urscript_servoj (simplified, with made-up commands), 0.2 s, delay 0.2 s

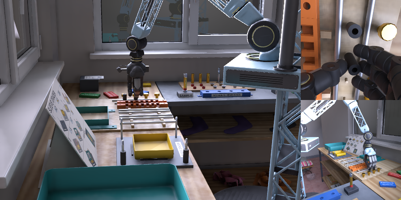R joints -7 46 -12 109 8 22 50, 703 -55 64, 6 -10 -99, 53 -84 12, 15, tips 0 -17 175, 30 12 176, 0 21 179, -30 13 176. Torso joints 514. Base. Camera -197 1828 627, 38 -88 -28, -92 -40 0
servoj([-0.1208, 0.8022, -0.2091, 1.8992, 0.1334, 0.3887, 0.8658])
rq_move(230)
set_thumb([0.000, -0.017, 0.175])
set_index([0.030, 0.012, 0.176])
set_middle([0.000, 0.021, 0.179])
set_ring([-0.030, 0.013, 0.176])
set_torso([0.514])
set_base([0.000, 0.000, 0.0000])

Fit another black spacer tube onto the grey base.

servoj([-0.1671, 0.7145, -0.2379, 1.9248, 0.1242, 0.4554, 0.8893])
rq_move(255)
set_thumb([0.000, -0.009, 0.172])
set_middle([0.000, 0.009, 0.175])
